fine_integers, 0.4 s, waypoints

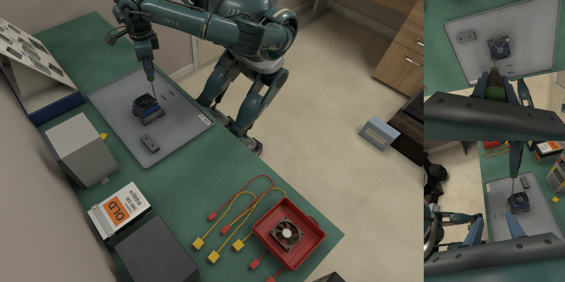R 415 -80 231, 0 71 -71, 100 0 1, 48. L 497 72 224, 1 -1 -100, -43 -90 0, 29. Base. Camera 774 722 778, -37 -44 -82, -76 65 -1
41494,-8021,23093,-17542,-17665,-7353,4845,49696,7224,22367,30603,-6964,175,2888,0,0,0

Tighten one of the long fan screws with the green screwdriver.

41527,-8029,23073,-17542,-17659,-7348,4845,49871,7301,22161,23853,-20394,178,27,0,11,-1
